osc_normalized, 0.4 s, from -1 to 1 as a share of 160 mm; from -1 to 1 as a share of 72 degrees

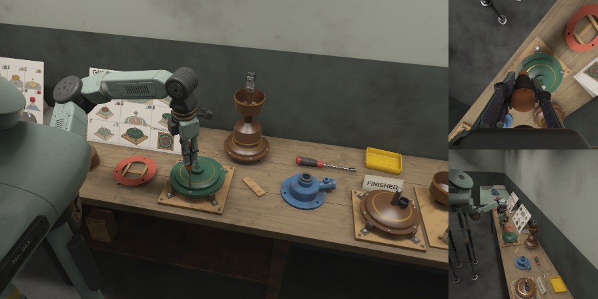R 532 -249 229, 0 0 -100, 75 66 0, 31. Base. Camera -224 -529 934, 74 16 -65, 22 -98 1

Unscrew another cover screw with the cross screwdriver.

[-0.002, -0.009, 0.003, 0.003, 0.000, -0.712, 0.64, 0.000, 0.000, 0.000]
